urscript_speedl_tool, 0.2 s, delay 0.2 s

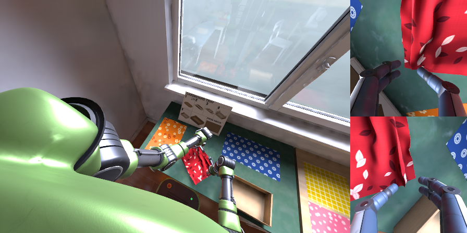R 295 958 161, 26 96 13, 89 -29 36, 42, tips 0 -31 146, 12 28 146, -12 28 146. L 201 959 352, 26 96 13, -89 29 -35, 34, tips 0 27 146, 12 -24 147, -12 -24 146. Base. Camera 1009, 0 83 56, 100 0 0

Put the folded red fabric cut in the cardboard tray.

speedl(in_tool([0.002, 0.001, -0.003, 0.00, 0.00, 0.00]), a=5) # right
rq_move(174) # right
set_thumb([0.000, 0.000, 0.000]) # right
set_index([0.000, 0.000, 0.000]) # right
set_middle([0.000, 0.000, 0.000]) # right
speedl(in_tool([-0.002, -0.002, -0.004, 0.01, 0.00, 0.02]), a=5) # left
rq_move(189) # left
set_thumb([0.000, 0.000, 0.000]) # left
set_index([0.000, 0.000, 0.000]) # left
set_middle([0.000, 0.000, 0.000]) # left
set_base([0.000, 0.000, 0.00])
